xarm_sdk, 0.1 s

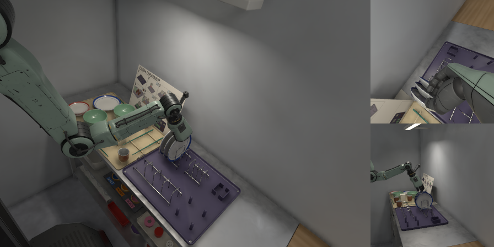R 650 -66 1034, 30 66 -69, 31 -75 -59, 16, tips 20 39 149, 30 74 150, 8 74 150, -13 49 80. Base. Camera 60 -622 1729, 59 51 -63, 74 -65 16
arm.set_servo_cartesian([650.2, -66.1, 1033.6, -139.6, -25.4, 2.3])
arm.set_gripper_position(119)
arm.move_thumb(19.7, 38.6, 148.7)
arm.move_index(30.4, 73.8, 150.0)
arm.move_middle(8.2, 73.7, 149.8)
arm.move_ring(-13.3, 48.7, 79.7)
base.move(0.0, 0.0, 0.0)

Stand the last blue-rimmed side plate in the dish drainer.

arm.set_servo_cartesian([643.1, -36.4, 1047.4, -143.1, -27.4, 8.9])
arm.set_gripper_position(128)
arm.move_thumb(19.9, 38.4, 148.7)
arm.move_index(30.4, 73.9, 150.0)
arm.move_middle(8.2, 74.7, 149.8)
arm.move_ring(-13.3, 48.7, 79.9)
